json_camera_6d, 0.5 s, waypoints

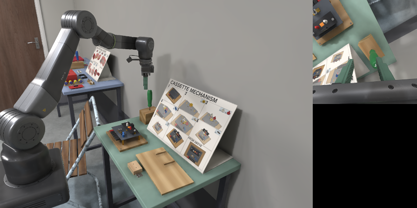R -61 -102 1182, -2 92 39, -10 -39 92, 48. Camera 607, 2 -92 -40
{"arm": {"position": [-0.061, -0.102, 1.182], "rotation": [-0.995, 0.019, -0.097, -0.096, -0.391, 0.915], "gripper": 0.048}}

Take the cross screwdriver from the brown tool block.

{"arm": {"position": [-0.037, -0.110, 1.211], "rotation": [-0.816, 0.212, -0.538, -0.578, -0.331, 0.746], "gripper": 0.048}}
